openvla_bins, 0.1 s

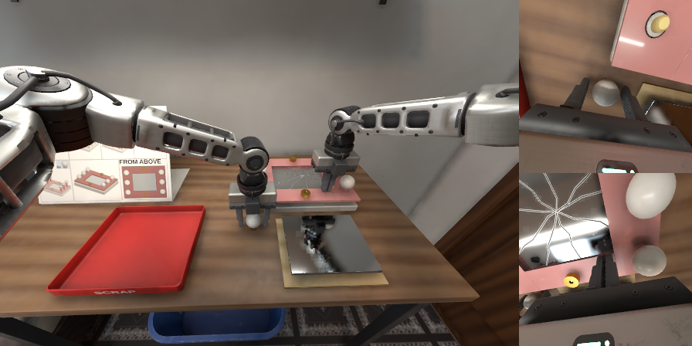R 206 45 533, 0 81 58, 100 -2 2, 3. L -17 133 476, 0 82 58, 100 -2 3, 57. Base. Head 6 36. Camera 1176, 0 -82 -58

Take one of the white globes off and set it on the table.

128 128 128 128 128 128 16 128 128 128 128 128 128 144 128 128 128 128 128
